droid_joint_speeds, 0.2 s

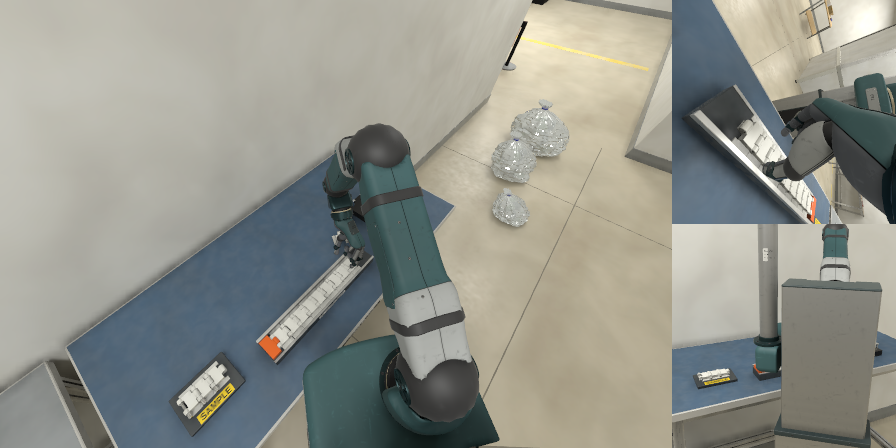R joints -5 52 94 75 141, 451 46 954, -20 36 -91, -82 -58 -5, 32, tips 15 14 124, 15 79 125, 6 43 74. Torso joints 768. Base. Camera 14 159 1713, 60 -12 -79, -19 -98 0

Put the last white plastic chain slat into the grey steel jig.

[0.00, 0.00, 0.00, 0.00, 0.00, 0.66, 0.000, 0.000, 0.000, 0.000, 0.000, 0.000, 0.000, 0.000, 0.000, 0.000, 0.000, 0.000, 0.26]
